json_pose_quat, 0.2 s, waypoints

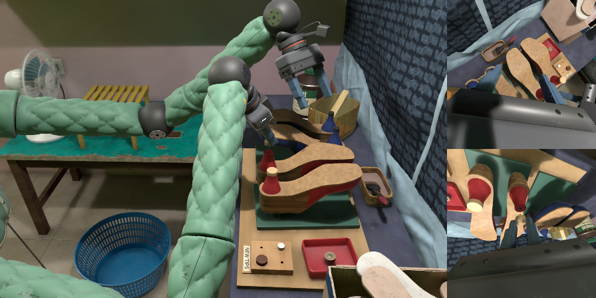R 860 -83 202, 49 10 -87, -20 98 0, 19. L 980 -67 284, 25 -55 -80, -91 -41 0, 77. Base. Camera 575 -813 699, 19 81 -56, 97 -25 -3
{"right": {"position": [0.860, -0.083, 0.202], "rotation": [0.258, -0.099, 0.961, 0.024], "gripper": 0.019}, "left": {"position": [0.980, -0.067, 0.284], "rotation": [0.170, 0.796, -0.516, 0.266], "gripper": 0.077}, "base": [0.000, 0.000, 0.000]}

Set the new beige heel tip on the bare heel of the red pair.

{"right": {"position": [0.861, -0.081, 0.201], "rotation": [0.258, -0.099, 0.961, 0.025], "gripper": 0.000}, "left": {"position": [0.980, -0.068, 0.284]}}
